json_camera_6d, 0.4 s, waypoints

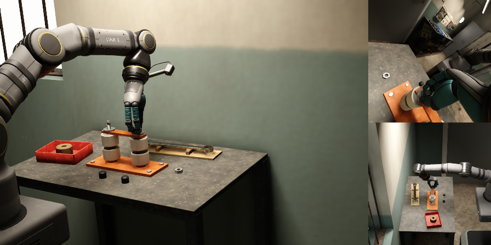R -115 13 1437, 6 96 29, -26 29 -92, 11, tips 14 27 104, 21 52 106, 5 49 105. Base. Camera 1319, -6 -96 -28
{"arm": {"position": [-0.115, 0.013, 1.437], "rotation": [0.964, 0.019, -0.266, -0.260, 0.292, -0.920], "gripper": 0.011, "thumb": [0.014, 0.027, 0.104], "index": [0.021, 0.052, 0.106], "middle": [0.005, 0.049, 0.105]}, "base": [0.000, 0.000, 0.000]}

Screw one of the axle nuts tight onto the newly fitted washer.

{"arm": {"position": [-0.113, 0.013, 1.437], "rotation": [0.964, 0.018, -0.266, -0.259, 0.293, -0.920], "gripper": 0.024, "thumb": [0.014, 0.020, 0.104], "index": [0.021, 0.061, 0.105], "middle": [0.005, 0.059, 0.105]}, "base": [0.000, 0.000, 0.000]}
